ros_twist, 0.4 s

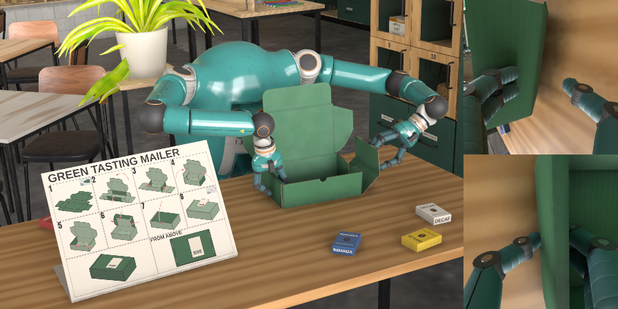R 437 -96 802, -20 19 -96, 16 97 16, 3, tips 0 -6 144, 12 15 146, -12 14 145. L 496 244 854, -17 -78 -61, 1 62 -79, 50, tips 0 34 146, 12 -33 147, -12 -33 147. Base. Camera 2121 -964 1608, -86 38 -34, 42 90 -5

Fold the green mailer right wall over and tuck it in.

right_twist: {linear: {x: 0.000, y: 0.000, z: 0.000}, angular: {x: 0.00, y: 0.00, z: 0.00}}
right_gripper: {position: 0.001}
right_thumb: {thumb_x: 0.000, thumb_y: 0.000, thumb_z: 0.000}
right_index: {index_x: 0.000, index_y: 0.000, index_z: 0.000}
right_middle: {middle_x: 0.000, middle_y: 0.000, middle_z: 0.000}
left_twist: {linear: {x: -0.020, y: -0.136, z: 0.011}, angular: {x: 0.00, y: 0.00, z: 0.00}}
left_gripper: {position: 0.050}
left_thumb: {thumb_x: 0.000, thumb_y: 0.000, thumb_z: 0.000}
left_index: {index_x: 0.000, index_y: 0.000, index_z: 0.000}
left_middle: {middle_x: 0.000, middle_y: 0.000, middle_z: 0.000}
cmd_vel: {linear: {x: 0.000, y: 0.000}, angular: {z: 0.000}}
